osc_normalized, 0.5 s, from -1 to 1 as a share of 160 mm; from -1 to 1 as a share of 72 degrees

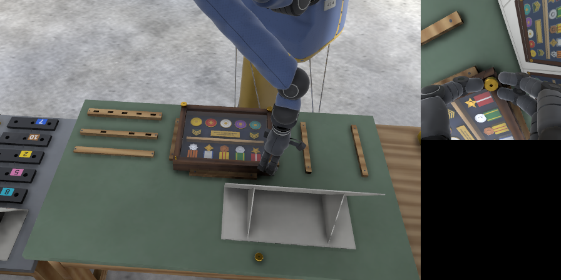R 391 -679 62, 0 1 -100, 22 -98 -1, 24, tips 0 -24 158, 15 22 160, -15 23 160. Base. Camera 735 -1365 1094, -43 46 -78, 72 69 1

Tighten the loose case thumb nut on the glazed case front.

[-0.001, -0.001, 0.002, -0.002, 0.000, -0.018, 0.82, 0.000, 0.026, 0.000, 0.000, -0.031, 0.001, 0.000, -0.032, 0.001, 0.000, 0.000, 0.000]
